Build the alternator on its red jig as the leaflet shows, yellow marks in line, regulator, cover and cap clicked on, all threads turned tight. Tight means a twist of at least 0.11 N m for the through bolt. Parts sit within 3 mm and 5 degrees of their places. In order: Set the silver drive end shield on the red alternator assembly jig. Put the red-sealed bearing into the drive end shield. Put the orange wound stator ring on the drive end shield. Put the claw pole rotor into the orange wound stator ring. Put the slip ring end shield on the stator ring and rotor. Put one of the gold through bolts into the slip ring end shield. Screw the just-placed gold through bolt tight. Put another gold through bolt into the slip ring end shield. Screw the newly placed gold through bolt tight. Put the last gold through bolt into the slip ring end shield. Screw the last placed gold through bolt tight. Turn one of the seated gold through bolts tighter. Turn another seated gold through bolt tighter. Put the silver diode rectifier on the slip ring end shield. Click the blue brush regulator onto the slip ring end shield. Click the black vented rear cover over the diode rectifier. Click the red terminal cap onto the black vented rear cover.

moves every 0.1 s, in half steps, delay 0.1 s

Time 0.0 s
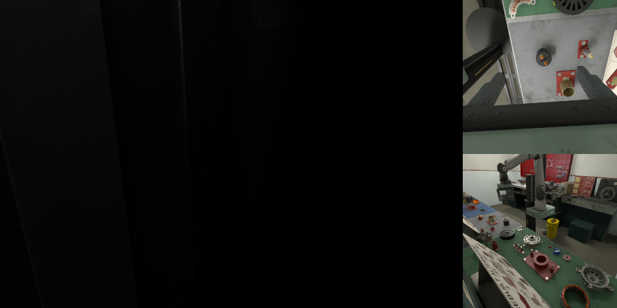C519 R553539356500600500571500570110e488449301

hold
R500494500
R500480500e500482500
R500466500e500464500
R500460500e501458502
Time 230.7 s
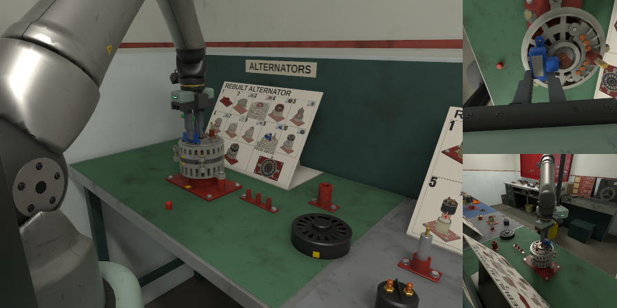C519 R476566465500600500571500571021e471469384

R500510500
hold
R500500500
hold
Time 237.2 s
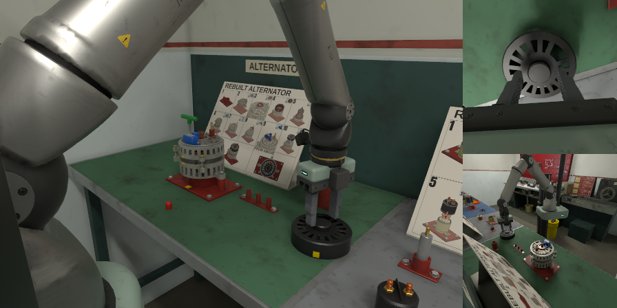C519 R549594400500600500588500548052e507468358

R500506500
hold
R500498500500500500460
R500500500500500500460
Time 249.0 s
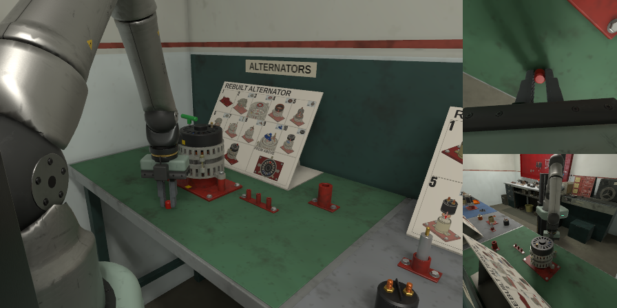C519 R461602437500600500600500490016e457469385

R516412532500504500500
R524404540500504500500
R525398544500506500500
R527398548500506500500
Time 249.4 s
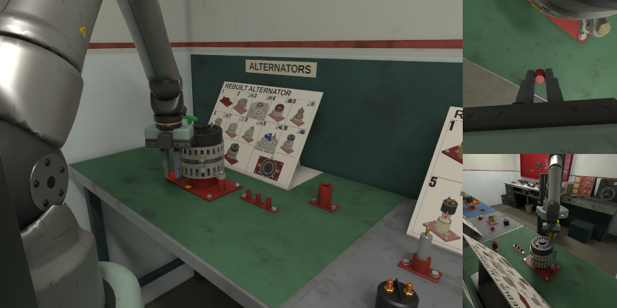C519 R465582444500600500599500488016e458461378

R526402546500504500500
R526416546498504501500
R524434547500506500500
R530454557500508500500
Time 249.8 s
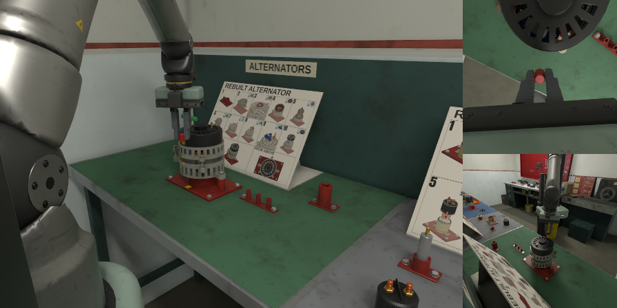C519 R471559455500600500599500484016e460460376

R539470569500508500500
R546484583500508500500
R550490588502510499500
R542496576502508499500
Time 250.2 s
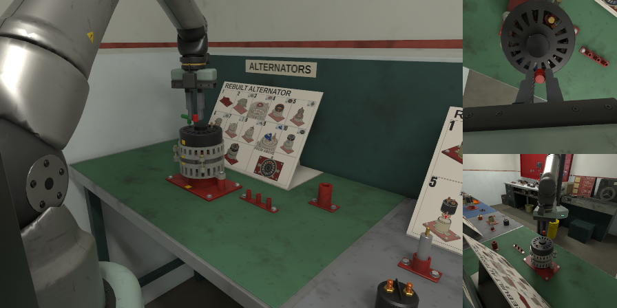C519 R480553471500600500597500477016e464472388

R532502556500506500500
R520514535
R509526518
R502518506
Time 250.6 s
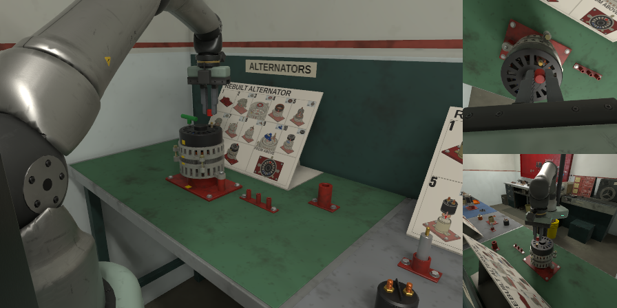C519 R486553482500600499596500474016e467483394

hold
hold
hold
hold
R500504500
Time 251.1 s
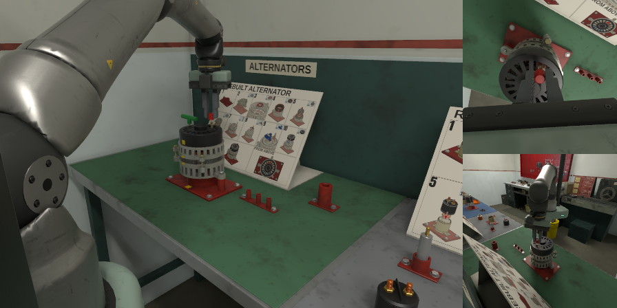C519 R487556483500600500596500474016e467484395

R500508500
R500510500502502499500
R500510500
R500510500500500500500
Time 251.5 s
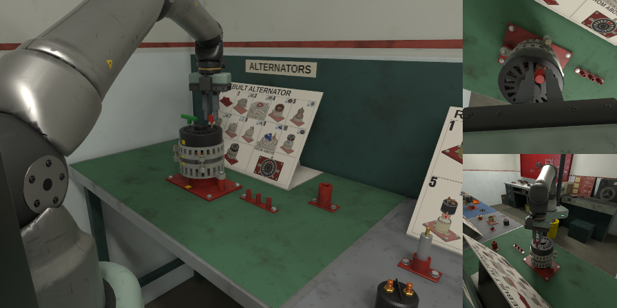C519 R487558483500600501596500473016e467484395

R500510500
R500510500
R500512500
R500510500
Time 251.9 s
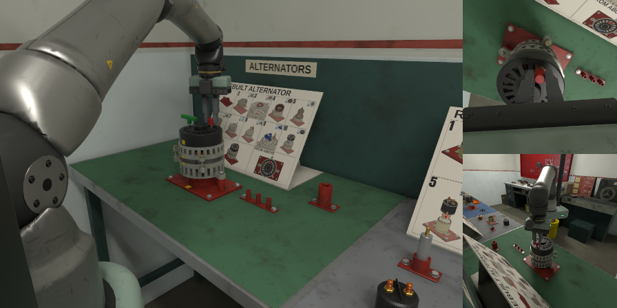C519 R487560483500600500596500473016e467485396

R500510500
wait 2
R500506500
R500508500
R500510500
R500512500
R500514500
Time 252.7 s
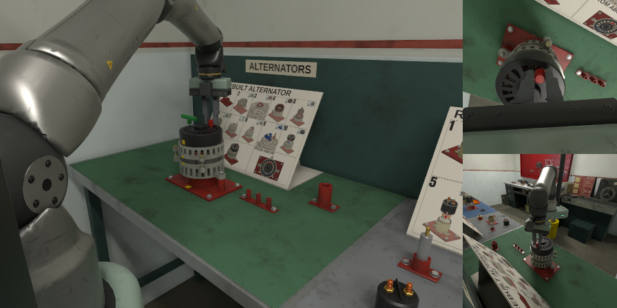C519 R487561483500600501596500473016e467485396

R500514500
hold
hold
R500510500
R500506500
R500502500
R500500500
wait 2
R500500500500500500518
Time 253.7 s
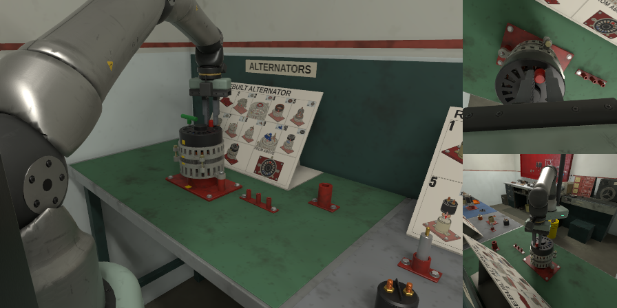C519 R487561483500600500596500473016e467485396

hold
hold
hold
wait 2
R500476500
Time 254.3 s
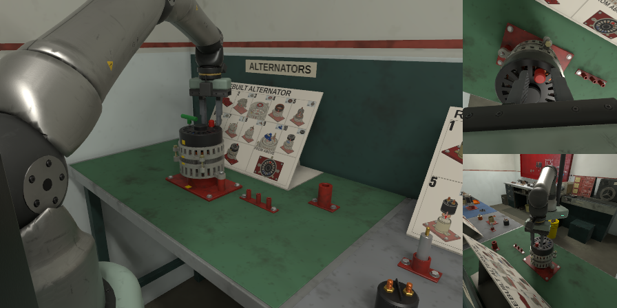C519 R487561483500600500596500473034e467485396

R497450499
R493432494
R486428486500500500540
R473428474500500500540
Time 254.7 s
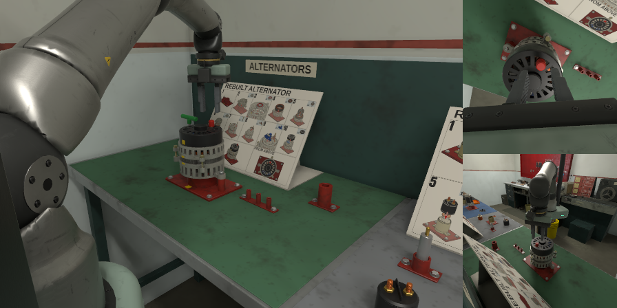C519 R485547481500600500596500473043e466480393

R463432465500500500537
R466448468
R476466475
R486486486
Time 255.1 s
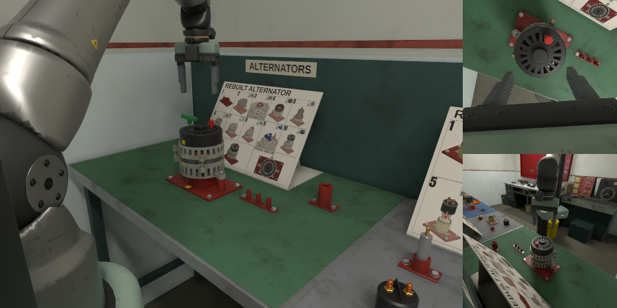C519 R479536475500600501596500473080e463471387

R496496495
hold
hold
hold
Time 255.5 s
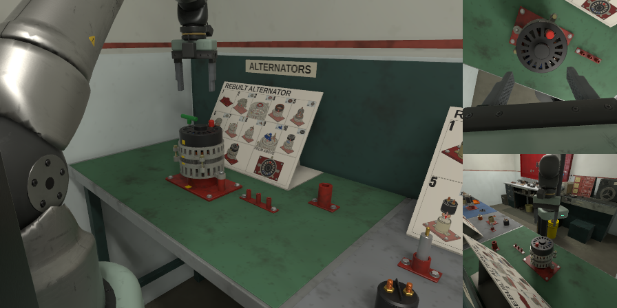C519 R478535474500600500596500473080e462469385

hold
hold
hold
hold
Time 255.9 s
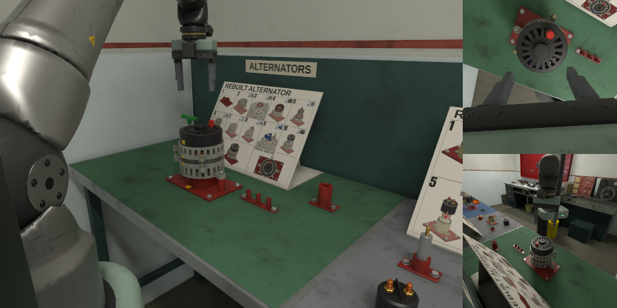C519 R478535474500600500596500473080e462469385

hold
hold
hold
hold
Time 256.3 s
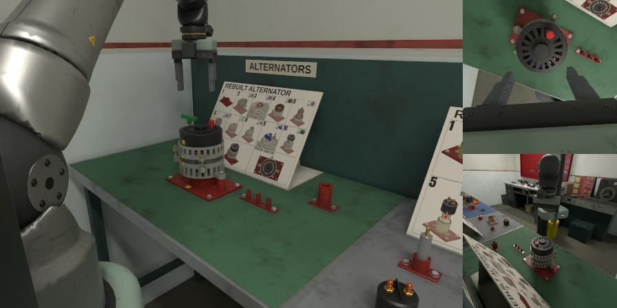C519 R478535474500600500596500473080e462469385

done
